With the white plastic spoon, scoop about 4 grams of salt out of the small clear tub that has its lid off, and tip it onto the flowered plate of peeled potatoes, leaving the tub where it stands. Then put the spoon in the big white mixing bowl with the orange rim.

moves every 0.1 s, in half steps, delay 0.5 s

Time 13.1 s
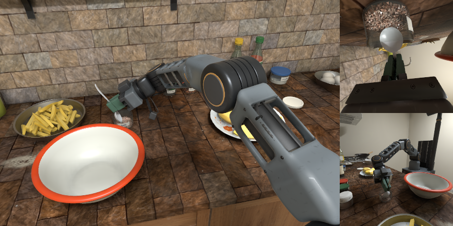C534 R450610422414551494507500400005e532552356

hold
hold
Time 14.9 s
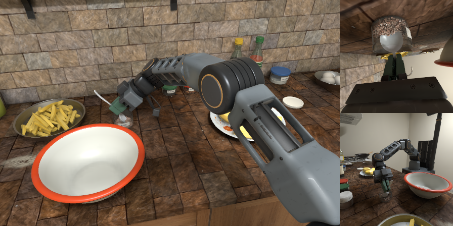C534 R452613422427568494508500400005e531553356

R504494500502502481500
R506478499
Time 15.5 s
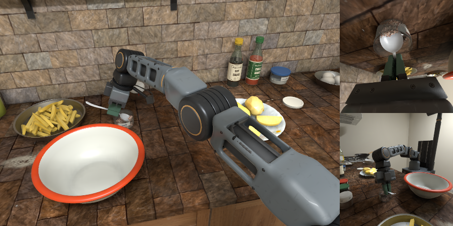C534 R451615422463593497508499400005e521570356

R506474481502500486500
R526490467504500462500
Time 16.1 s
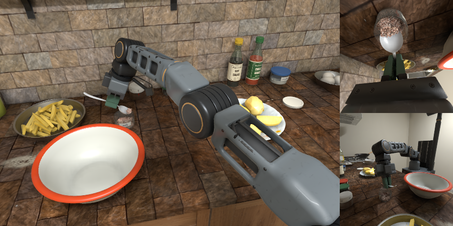C534 R450606421460592496508499400005e522567356

R548522462504502442500
R540516469503502452500
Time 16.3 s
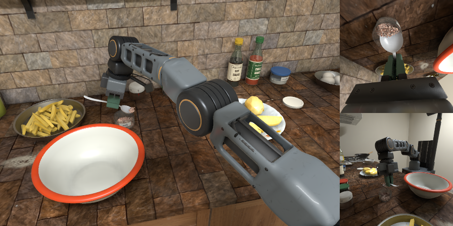C534 R454606417475597498508500400005e520564354

R528514479501500466500
R517508489501500479500
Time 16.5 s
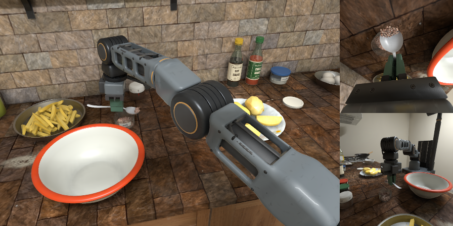C534 R459607413498600500508500400005e517563351

hold
R504502498
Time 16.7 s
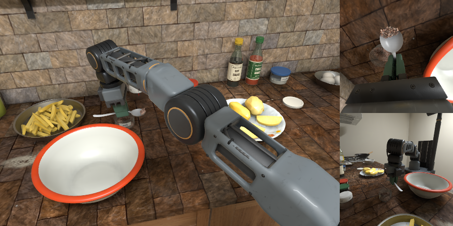C534 R464609409520598502508500400005e514564349

hold
hold
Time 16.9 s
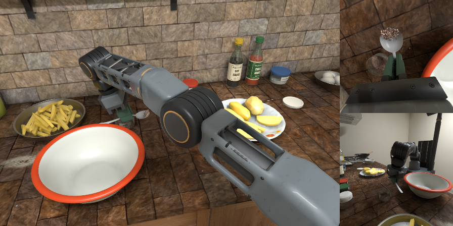C534 R467611406535594502507500400005e512565347

hold
hold
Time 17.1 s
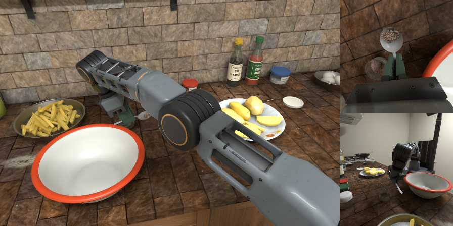C534 R469611405540591503507500400005e511566346

hold
hold
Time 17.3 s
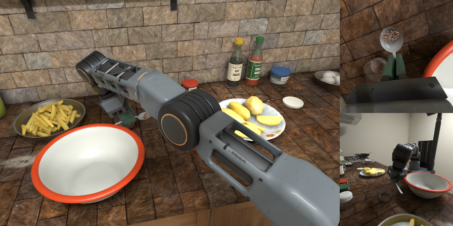C534 R469612405541591503507500400005e511566346

hold
hold
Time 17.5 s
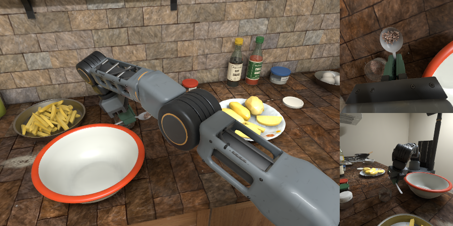C534 R469612405541591503507500400005e511566346

hold
hold
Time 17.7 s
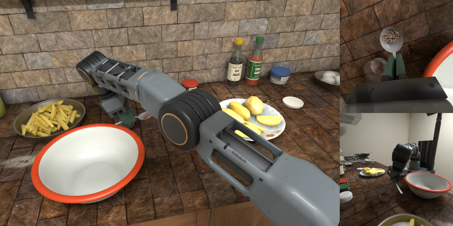C534 R469612405540591503507500400005e511566346

R493496504499500507500
R485494510499500516500
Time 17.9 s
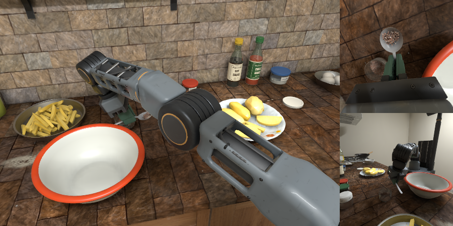C534 R469611405540591503507500400005e511566346

R476488519497500530500
R466484526497500544500
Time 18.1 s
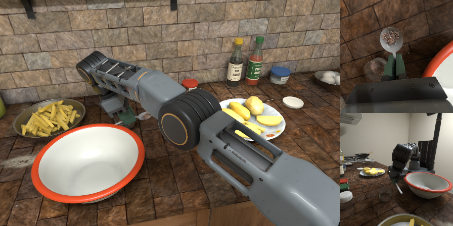C534 R469611405540591503507500400005e511566346

R457480535496500555500
R451482540496498560500
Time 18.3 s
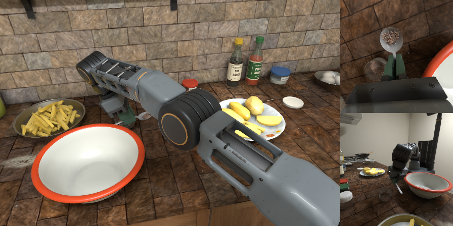C534 R469611405540592503507500400005e511566346

R451486545496498563500
R453490544496500563500
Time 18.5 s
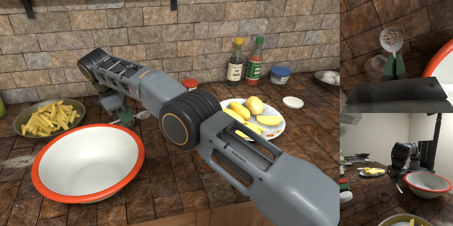C534 R467611406533594502507500400005e512566347

R459496543497500557500
R467504537497500548500
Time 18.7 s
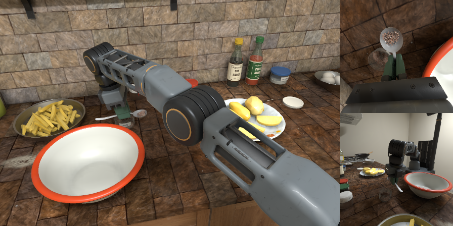C534 R463609409517599501507500400005e513565348

R480514523498500528500
R491524509
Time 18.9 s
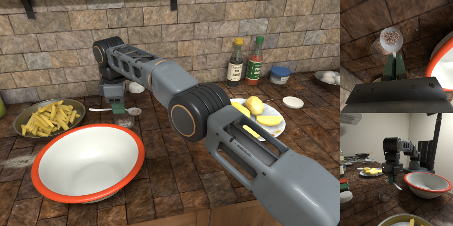C534 R458607413496600499508499400005e516564350

R496532502
R497538499
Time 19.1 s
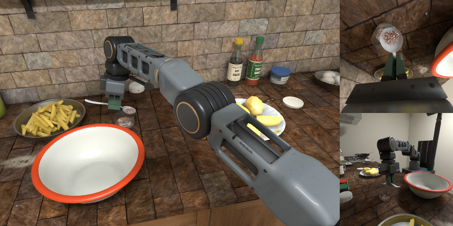C534 R453606418474597497508499400005e519565353

R502528499498500514500
R504514498497500530500
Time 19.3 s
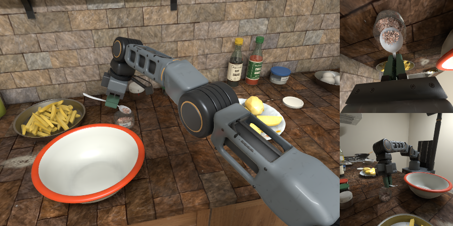C534 R450607421460591496508500400005e521566355

R509502500499500534500
R510506502498500523500
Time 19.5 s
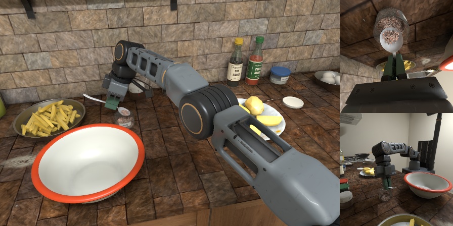C534 R450610422458591496508500400005e521568356

R507510501
R507508501500500500500
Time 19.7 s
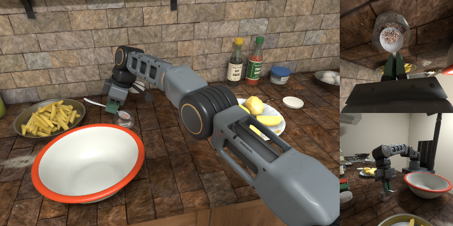C534 R449614422458591496508500400005e521568356

R510510502501500493500
R512510501499500489500
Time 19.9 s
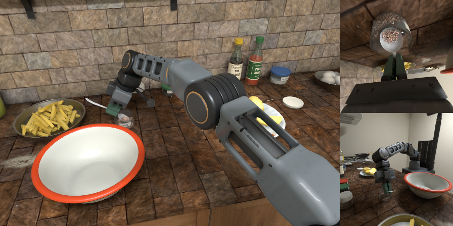C534 R450615421447584495508500400005e524561355

R509510500499500489500
R509510500501500488500
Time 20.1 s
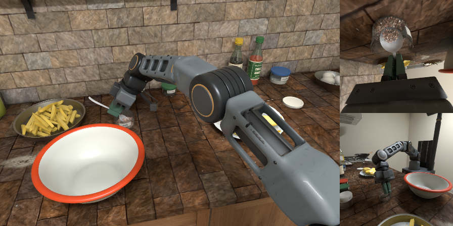C534 R451615422441581495508500400005e526557355

R504508500500500487500
R500506500500500482500
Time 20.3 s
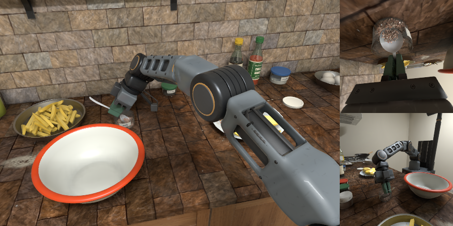C534 R451615422442581495508500400005e527556355

R496502500502500477500
R495498498503500474500
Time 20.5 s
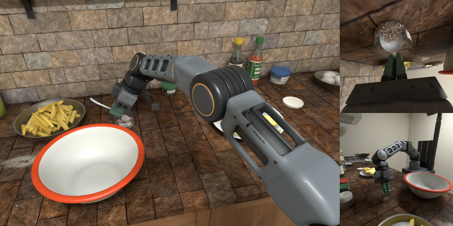C534 R453616422445583495508500400005e527557355

R496494500503500479500
R500488500500500487500
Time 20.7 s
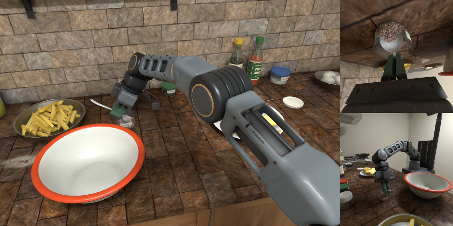C534 R453616422448585496508500400005e526557355

R502480499
R502476499500500500500
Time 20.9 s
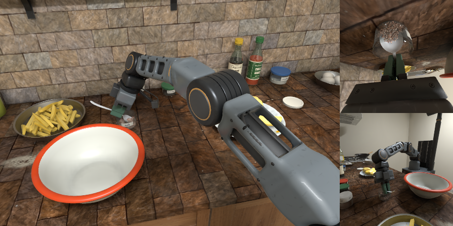C534 R453617422454589496508499400005e525559355

R496470500501500506500
R489460501500500513500
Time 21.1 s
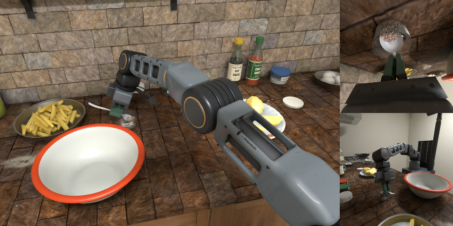C534 R452616422463593497508500400005e522566356

R488462499498500514500
R493476499
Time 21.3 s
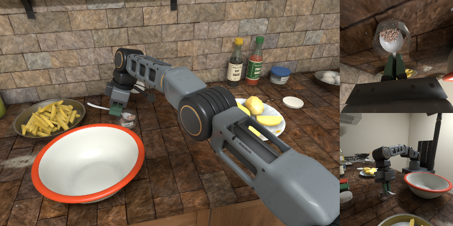C534 R452615422466594497508499400005e521569356

R497494499499500503500
hold
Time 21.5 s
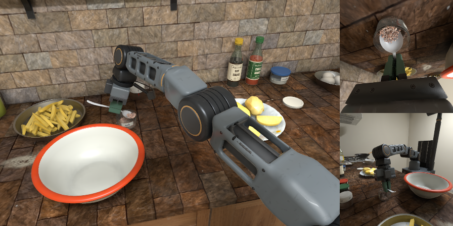C534 R452612422465594497508500400005e521569356

hold
hold
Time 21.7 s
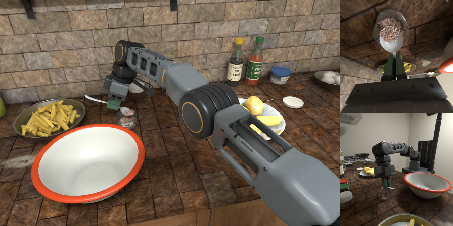C534 R451608422460592497508500400005e522567356

hold
R508496498500500496500
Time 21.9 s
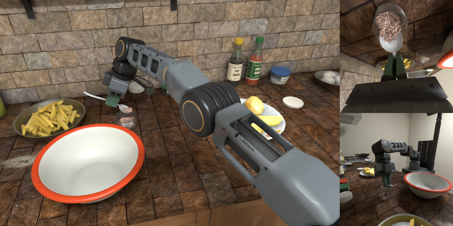C534 R451606422458591496508500400005e522566356

R519490497501500493500
R536482495502502486500
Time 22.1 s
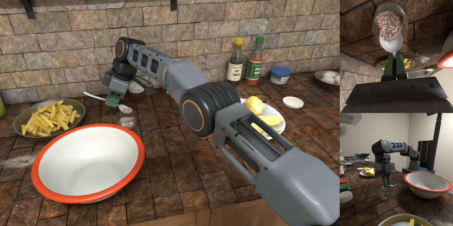C534 R450606422458591496508500400005e522566356

R554478495502502481500
R574478496501502475500
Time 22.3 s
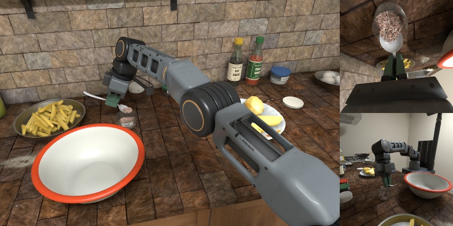C534 R450606422458591496508500400005e522566356

R593482498502502472500
R606488503502502472500
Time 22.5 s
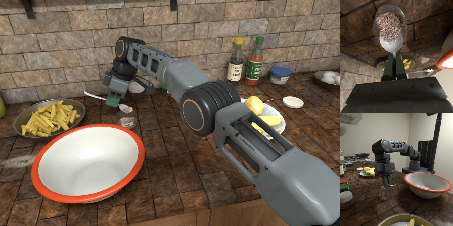C534 R451606421460591496508499400005e522565356

R612492504501502475500
R613496506501504479500
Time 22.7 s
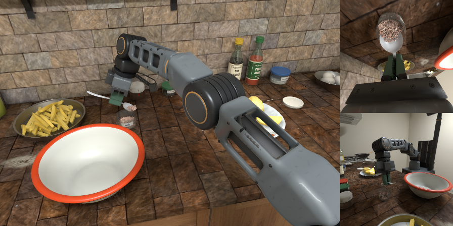C534 R456604421465593497507500400005e523560354

R613498506501504484500
R613498506499502489500
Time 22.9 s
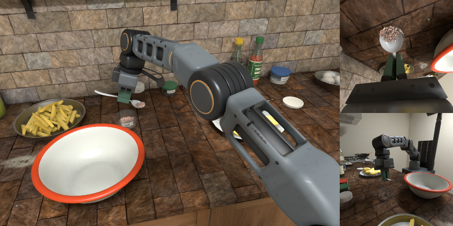C534 R464602421473596498507500400005e525554353

R613498506499502494500
R610496505
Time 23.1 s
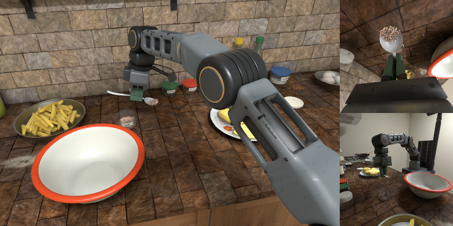C534 R475601421482598499506500400005e529546351

R609496503499504503500
R608496502500504509500
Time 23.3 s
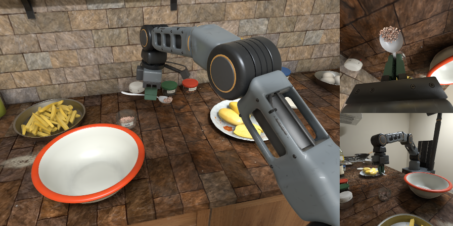C534 R486600422488599500504500400005e534541350

R606496501499502512500
R606492501500502513500
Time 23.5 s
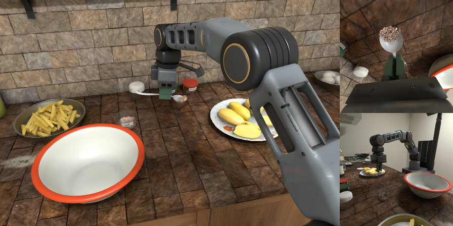C534 R498600423492600499504499400005e539536349

R605494503500502518500
R599494502499502521500
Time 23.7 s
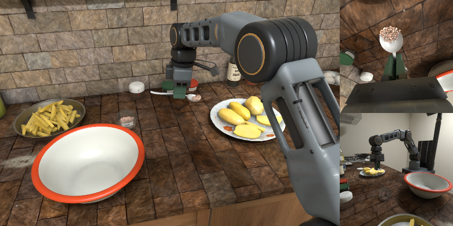C534 R510600423492600500503500400005e544532347

R590494502499502521500
R574494501500502518500
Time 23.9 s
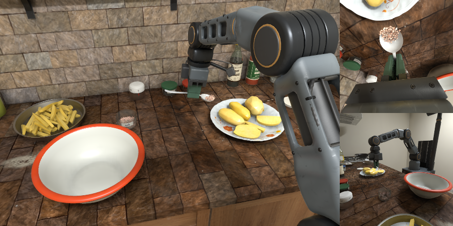C534 R521600423488599500501500400005e550528346

R559496502501502515500
R543498501501500511500
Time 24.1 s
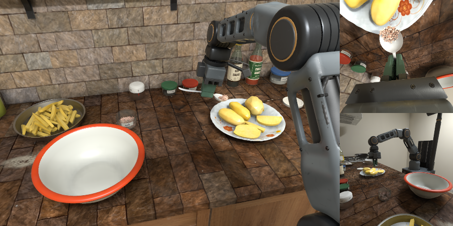C534 R532599424483598500501500400005e555526344

R527498500499500507500
R513498500
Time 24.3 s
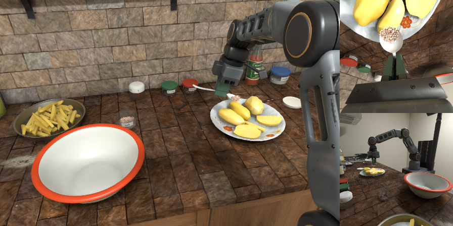C534 R544598424473596499500499400005e563524343

hold
hold
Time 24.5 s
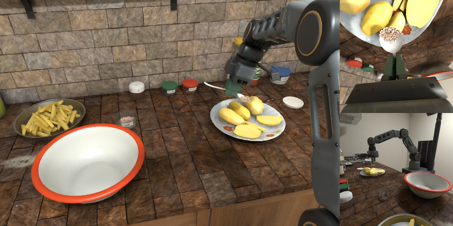C534 R549598424469595500499500400005e565524343

hold
hold
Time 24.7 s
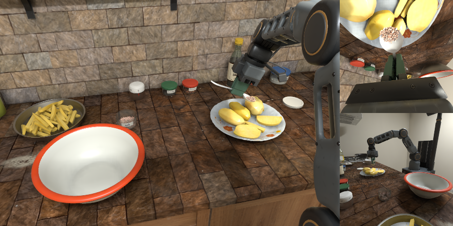C534 R553597424465594500499500400005e568524343

R500498500501500511500
R502494499500500522500
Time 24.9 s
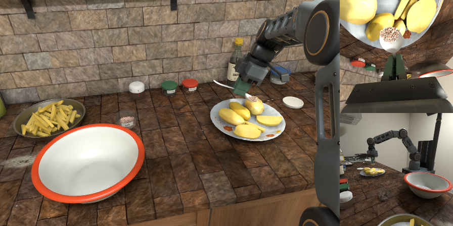C534 R554597424464593500499499400005e569524343

R506488499499500538500
R508482498501500551500
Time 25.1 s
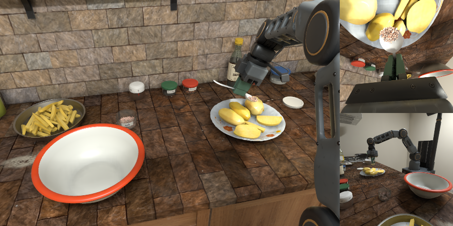C534 R554597424465593500499499400005e569524343

R511480499502500557500
R513476500501500560500
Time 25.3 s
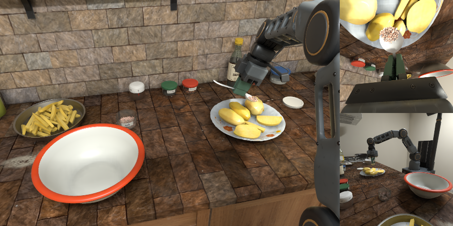C534 R554597424464593500499500400005e569524343

R516474501500498563500
R518472500502498562500
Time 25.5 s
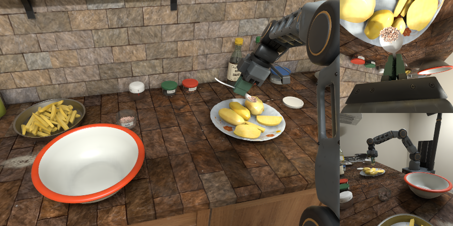C534 R555596424455589500499499400005e570525344

R520470499500500558500
R520468499500500554500
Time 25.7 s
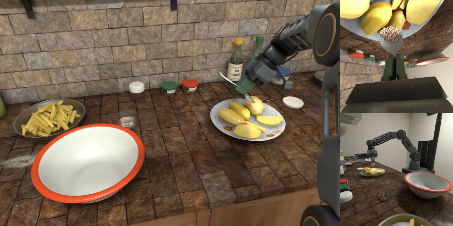C534 R556594424439579500499500400005e574526345

R518472500501500547500
R515478499501500538500
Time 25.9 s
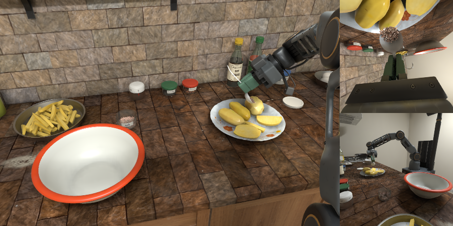C534 R557592424423564500499500400005e578528346

R511484499500500527500
R506490499500500518500
